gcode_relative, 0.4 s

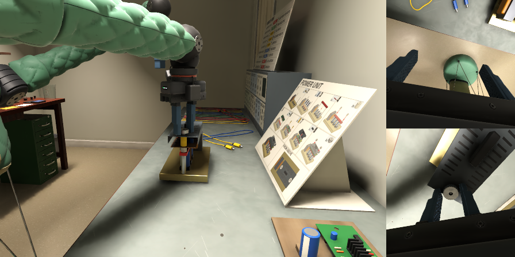R 793 -73 948, 0 -1 -100, 72 69 0, 32. L 672 314 1105, 0 0 -100, 0 -100 0, 110. Camera 841 -711 1107, -4 97 -24, 100 4 1

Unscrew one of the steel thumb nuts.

T1 G91 G1 X0.0 Y-0.2 Z-0.3 A0.1 B-0.2 C-46.9 S31.8
